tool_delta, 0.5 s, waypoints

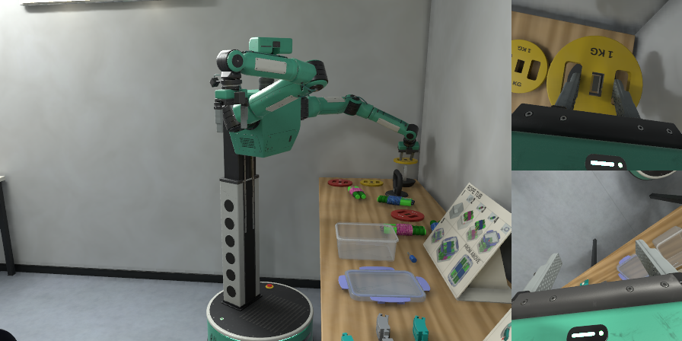R -79 177 1383, 0 100 0, 61 0 79, 110. L 892 528 2483, 8 86 51, 99 -1 -15, 48. Base. Camera 692, 0 23 97, 100 2 0

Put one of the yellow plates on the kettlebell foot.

R500499500500500500500 L470500549500500500486 B500500500
